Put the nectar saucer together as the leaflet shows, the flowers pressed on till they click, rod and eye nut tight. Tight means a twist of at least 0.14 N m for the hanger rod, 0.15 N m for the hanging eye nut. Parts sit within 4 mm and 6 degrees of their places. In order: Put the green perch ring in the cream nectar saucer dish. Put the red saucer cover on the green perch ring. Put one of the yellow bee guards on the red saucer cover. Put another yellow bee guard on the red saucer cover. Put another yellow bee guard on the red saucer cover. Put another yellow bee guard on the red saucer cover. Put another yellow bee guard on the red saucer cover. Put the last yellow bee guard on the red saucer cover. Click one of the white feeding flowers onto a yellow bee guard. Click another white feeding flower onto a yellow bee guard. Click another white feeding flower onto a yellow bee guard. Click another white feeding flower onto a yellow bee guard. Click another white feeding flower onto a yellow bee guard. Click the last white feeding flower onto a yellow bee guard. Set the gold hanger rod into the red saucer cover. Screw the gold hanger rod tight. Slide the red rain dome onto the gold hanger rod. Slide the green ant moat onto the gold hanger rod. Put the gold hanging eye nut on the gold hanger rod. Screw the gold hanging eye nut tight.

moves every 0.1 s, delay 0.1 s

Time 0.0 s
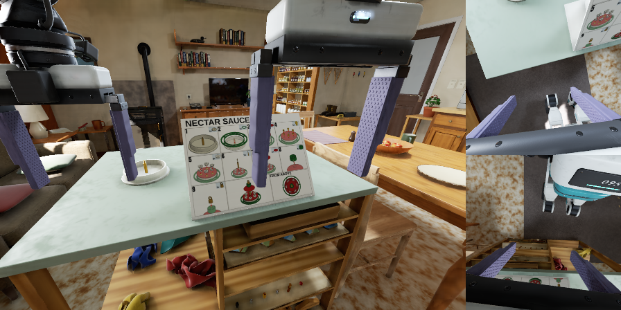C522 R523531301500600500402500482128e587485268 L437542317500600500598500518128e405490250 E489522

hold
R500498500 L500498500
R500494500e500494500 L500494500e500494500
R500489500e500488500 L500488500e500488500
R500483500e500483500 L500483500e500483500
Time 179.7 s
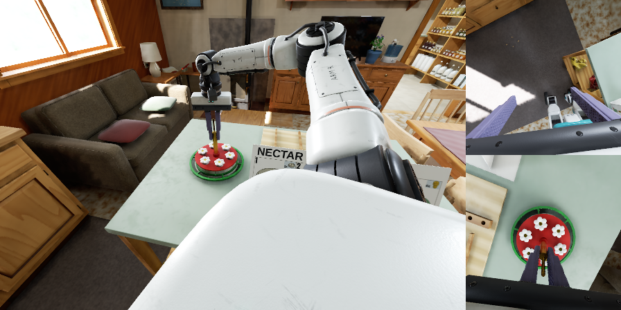C540 R481602394500600500402500521017e542520353 L390535236500600500547500588128e422483170 E438540

R500500500500555500500
R500500500500554500500
R500500500500554500500e498497499
R500500500500555500500
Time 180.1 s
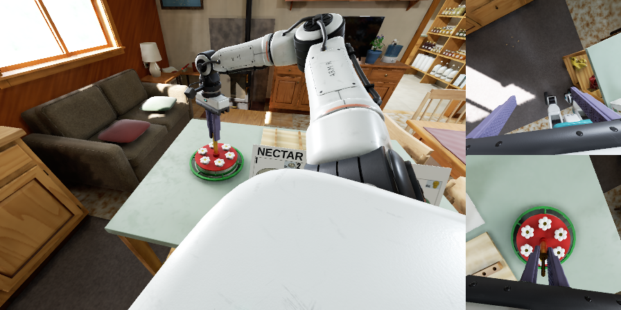C540 R481602394500600500449500586017e541517352 L390535236500600500547500588128e422483170 E438540

R501500500500555500500
R501500500500554500500
R500500500500554500500
R500500500500555500500
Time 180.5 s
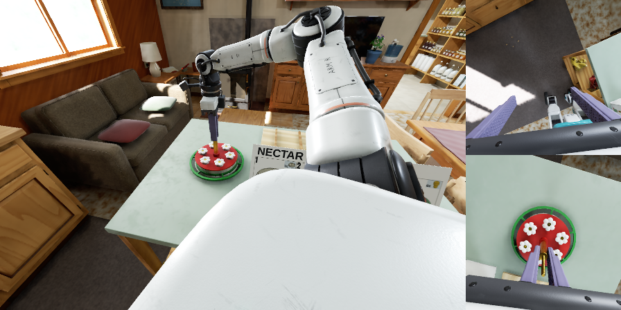C540 R481602394500600500530500595017e539514351 L390535237500600500547500588128e422483170 E438540

R500500500500555500500e497495499
R500500499500555500500
R500500499500554500500
R500501499500554500500
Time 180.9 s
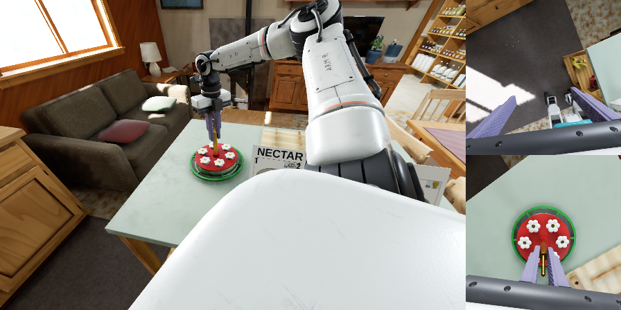C540 R481602394500600500591500542017e537511350 L390535237500600500547500588128e422483170 E438540

R500501499500555500500
R500501499500555500500
R500501499500555500500
R500501499500554500500
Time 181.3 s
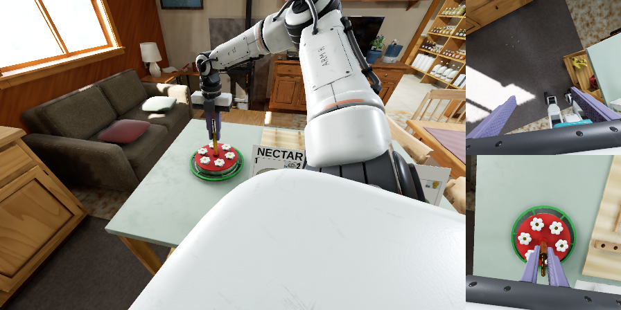C540 R481602394500600500592500461017e534507349 L390535237500600500547500588128e422483170 E438540

R500501499500554500500
R500501499500555500500
R500501499500555500500
R499501499500554500500e488491494
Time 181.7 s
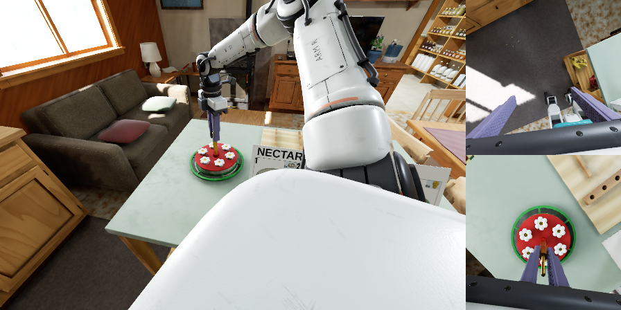C540 R481602394499600500533500406017e529502346 L390535236500600500547500588128e422483170 E438540

R499501500500554500500
R499501500500555500500
R500501500500555500500
R500501500500542500500
